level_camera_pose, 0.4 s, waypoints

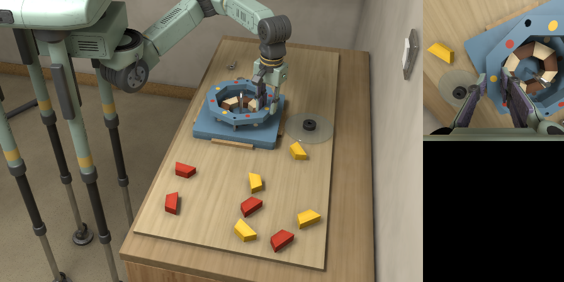R 163 809 1107, 0 100 -1, -80 0 60, 27. Base. Camera 1771, 0 65 76, 100 0 0
R541702527500600499420500560027 B500500500

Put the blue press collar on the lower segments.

R541705527500600500419500559001
